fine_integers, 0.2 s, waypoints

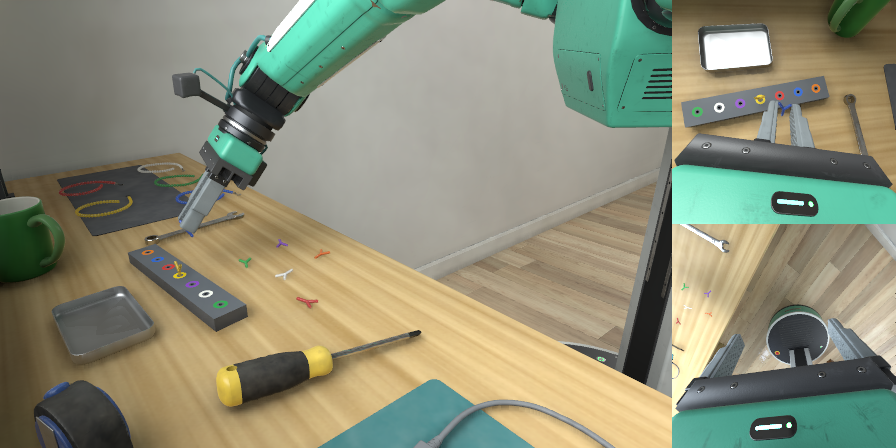R 577 25 309, 0 0 -100, 0 -100 0, 110. L 698 367 75, 53 32 -79, 52 -86 0, 17. Camera 417 891 286, 16 -91 -37, -99 -16 -4
57736,2540,30896,31395,-6,-27,11000,69777,36732,7506,-27143,-7546,-9383,1655

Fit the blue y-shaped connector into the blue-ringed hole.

57739,2557,30881,31406,-6,-19,11000,72187,36642,6914,-25744,-7538,-11506,1297
